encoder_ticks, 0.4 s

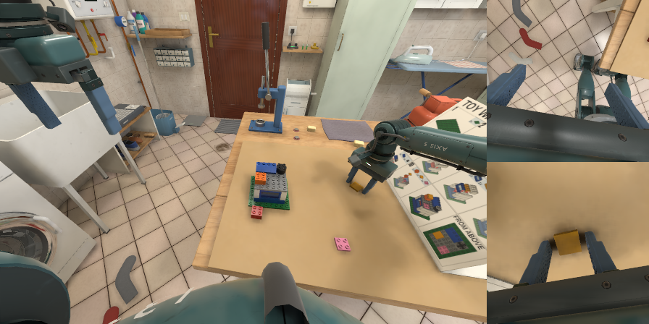R joints 90 39 -109 65 -82 73 -107, 573 -304 27, 0 0 -100, 75 66 0, 47. L joints -6 121 32 113 128 -98 36, 333 328 336, 0 0 -100, 0 -100 0, 110. Torso joints 371. Base. Camera 112 14 486, 74 12 -66, 16 -99 0
3072,2488,810,2786,1120,2878,834,47,1979,3424,2411,3331,3505,937,2459,110,371,0,0,2048

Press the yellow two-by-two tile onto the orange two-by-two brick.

3072,2488,810,2785,1120,2878,833,7,1978,3424,2411,3331,3505,937,2459,110,371,0,0,2048
